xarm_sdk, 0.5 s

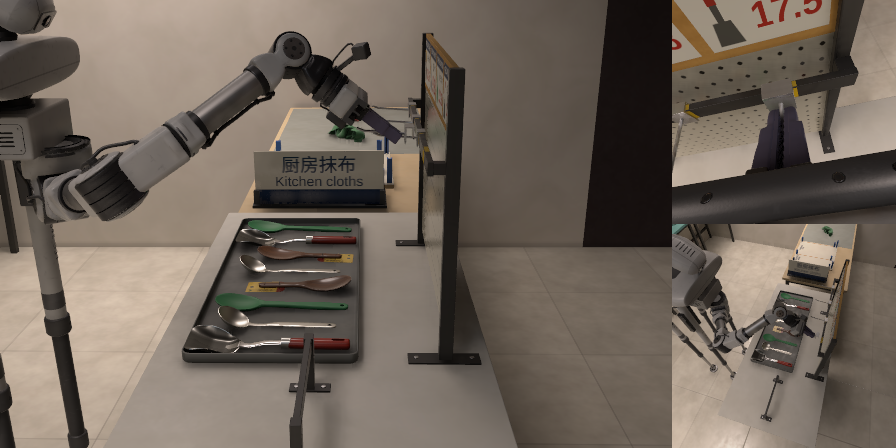R 889 -119 396, 79 0 -61, 0 -100 0, 3. Base. Camera 841 -1394 686, -4 94 -34, 100 4 -1
arm.set_servo_cartesian([888.6, -118.8, 396.1, 179.7, -52.4, 0.4])
arm.set_gripper_position(25)
base.move(0.0, 0.0, 0.0)

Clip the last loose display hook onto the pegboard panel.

arm.set_servo_cartesian([917.8, -119.2, 371.0, 179.8, -52.5, -0.2])
arm.set_gripper_position(2)
base.move(0.0, 0.1, 0.0)
